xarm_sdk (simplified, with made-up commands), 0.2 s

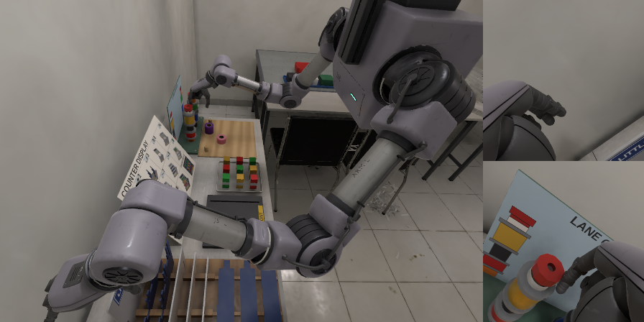R 539 -426 1036, 0 -5 -100, 98 -19 1, 35, tips 15 11 124, 23 80 126, 5 43 73, -11 40 66, -27 37 59. L 616 441 1146, 0 -2 -100, -100 1 0, 96, tips 15 12 123, 26 -105 124, 5 -106 125, -16 -106 122, -40 -102 103. Base. Camera 397 611 1633, -6 -73 -68, -100 2 7
right.set_servo_cartesian([539.2, -426.2, 1036.4, 179.2, 2.8, 79.2])
right.set_gripper_position(313)
right.move_thumb(15.2, 11.3, 124.5)
right.move_index(23.5, 80.3, 125.8)
right.move_middle(5.0, 43.1, 73.5)
right.move_ring(-11.3, 40.0, 65.6)
right.move_little(-27.0, 37.2, 58.9)
left.set_servo_cartesian([615.7, 441.1, 1146.5, -179.8, -1.3, -90.5])
left.set_gripper_position(850)
left.move_thumb(15.0, 12.0, 123.1)
left.move_index(25.9, -105.5, 124.4)
left.move_middle(5.0, -106.2, 125.3)
left.move_ring(-16.1, -106.3, 121.7)
left.move_little(-39.7, -102.0, 103.2)
base.move(0.0, 0.0, 0.0)

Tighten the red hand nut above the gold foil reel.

right.set_servo_cartesian([531.1, -404.4, 1034.4, 179.2, 2.8, 83.2])
right.set_gripper_position(324)
right.move_thumb(15.2, 8.3, 124.4)
right.move_index(24.5, 84.3, 125.8)
right.move_middle(5.0, 43.1, 74.5)
right.move_ring(-11.3, 40.0, 66.6)
right.move_little(-27.0, 37.2, 59.9)
left.set_servo_cartesian([615.2, 441.1, 1146.2, -179.8, -1.3, -90.5])
base.move(0.0, -0.1, 0.0)
